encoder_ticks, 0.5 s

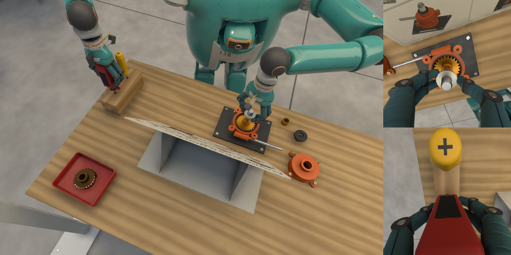R joints 124 131 -109 127 98 -86 -47, 283 -478 144, 1 0 -100, 42 91 1, 36, tips 0 -25 145, 12 27 147, -12 27 146. L joints 105 40 -74 105 -87 89 -48, 421 11 114, 0 0 -100, -71 -71 0, 31, tips 0 25 145, 12 -22 147, -12 -24 146. Torso joints 444. Base. Camera 822 -228 727, -50 5 -87, 4 100 3
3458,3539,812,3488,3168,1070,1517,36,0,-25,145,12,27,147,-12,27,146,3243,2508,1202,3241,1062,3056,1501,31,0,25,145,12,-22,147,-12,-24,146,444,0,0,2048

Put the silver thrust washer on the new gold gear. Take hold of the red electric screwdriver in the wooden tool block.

3458,3540,813,3488,3168,1069,1517,21,0,5,131,12,1,138,-12,2,137,3205,2496,1175,3240,1016,3023,1502,16,0,22,144,12,-20,146,-12,-22,145,444,0,0,2048
